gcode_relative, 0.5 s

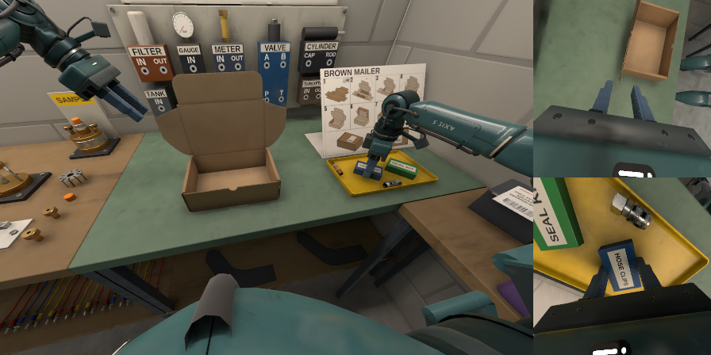R 478 -443 23, -1 -1 -100, -73 69 0, 50. L 600 194 221, 2 -53 -85, -100 1 -3, 34. Base. Head -13 42. Camera 111 -18 396, 72 -16 -67, -22 -98 0

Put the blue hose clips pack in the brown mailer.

T1 G91 G1 X5.0 Y44.3 Z71.6 A0.0 B-0.1 C31.1 S46.8
